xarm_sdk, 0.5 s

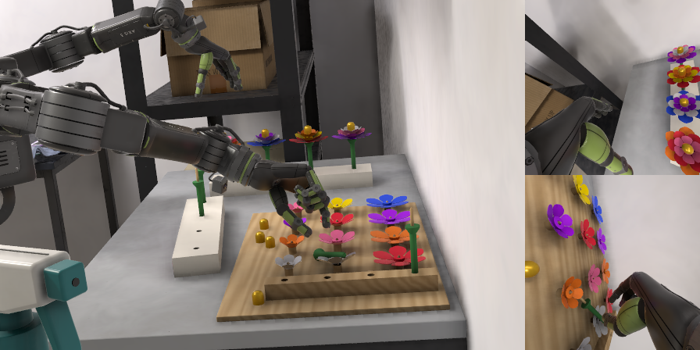R 396 -604 76, 0 -66 -75, 97 -19 18, 10, tips 15 29 124, 15 65 126, 6 43 74, -10 40 66, -21 39 59. L 646 37 236, 0 0 -100, -100 0 0, 96, tips 15 12 123, 21 -106 124, 4 -106 125, -13 -107 122, -28 -104 102. Base. Camera -398 -1589 482, 56 79 -24, 80 -59 -10
right.set_servo_cartesian([396.0, -604.1, 75.5, 166.8, 39.8, 70.1])
right.set_gripper_position(91)
right.move_thumb(14.9, 28.9, 124.1)
right.move_index(14.9, 65.0, 125.6)
right.move_middle(6.3, 43.4, 74.3)
right.move_ring(-9.6, 39.7, 66.0)
right.move_little(-20.9, 39.2, 59.4)
left.set_servo_cartesian([645.9, 36.7, 235.7, 179.9, 0.1, -90.0])
left.set_gripper_position(850)
left.move_thumb(15.1, 12.0, 123.1)
left.move_index(21.1, -105.6, 124.2)
left.move_middle(4.0, -106.2, 125.3)
left.move_ring(-12.6, -106.9, 121.5)
left.move_little(-28.2, -104.4, 102.2)
base.move(0.0, 0.0, 0.0)

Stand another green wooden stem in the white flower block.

right.set_servo_cartesian([395.4, -617.8, 35.0, 166.4, 40.2, 69.9])
right.set_gripper_position(96)
right.move_thumb(14.9, 29.0, 124.1)
right.move_index(14.6, 64.9, 125.2)
right.move_middle(6.2, 43.3, 74.0)
right.move_ring(-9.7, 39.9, 65.4)
right.move_little(-21.2, 39.1, 59.3)
left.set_servo_cartesian([646.0, 36.5, 235.5, 179.9, 0.1, -90.0])
base.move(0.0, -0.1, 0.0)
